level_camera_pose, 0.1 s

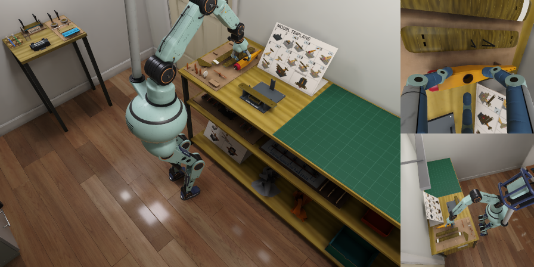R 225 1135 1574, 25 94 23, 94 -29 18, 64, tips 0 -40 147, 34 20 147, -35 20 147. Base. Camera 2016, -3 77 64, 100 4 0
R556784644525594523594471518064t500500500i500500500m500500500 B500500500

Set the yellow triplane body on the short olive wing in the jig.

R556787644526594523594470518064
